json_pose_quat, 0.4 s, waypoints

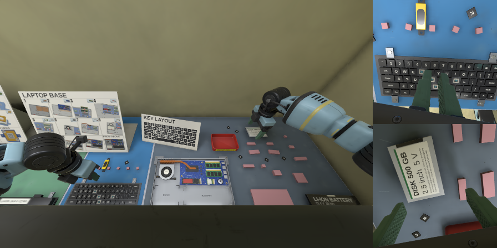R 566 -355 64, -1 0 -100, -100 -5 1, 89. L 319 352 93, 0 1 -100, -18 -98 -1, 12. Base. Head 0 50. Camera 170 0 587, 64 0 -77, 0 -100 0
{"right": {"position": [0.566, -0.355, 0.064], "rotation": [0.003, 0.724, -0.690, -0.004], "gripper": 0.089}, "left": {"position": [0.319, 0.352, 0.093], "rotation": [0.003, -0.996, 0.092, 0.002], "gripper": 0.012}, "base": [0.000, 0.000, 0.000], "head": [-0.001, 0.879]}

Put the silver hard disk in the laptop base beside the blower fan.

{"right": {"position": [0.587, -0.392, 0.054], "rotation": [0.000, 0.726, -0.688, -0.001]}, "left": {"rotation": [-0.001, -0.996, 0.092, -0.001]}, "head": [0.000, 0.878]}
